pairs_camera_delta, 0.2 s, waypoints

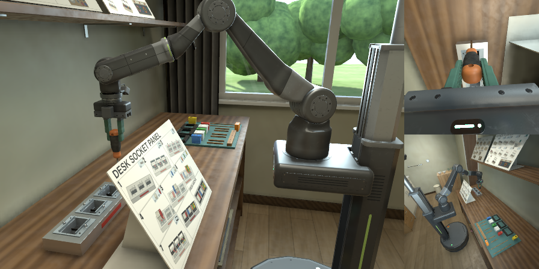R -292 9 1015, 0 95 32, 98 6 -19, 31. Base. Camera 541, 0 -95 -32

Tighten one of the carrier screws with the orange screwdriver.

position x=+2 y=-24 z=-14 rotation rx=+0.0 ry=-5.2 rz=-1.8 grip=-9 | base forward=+0 left=+0 turn_left=+0.0
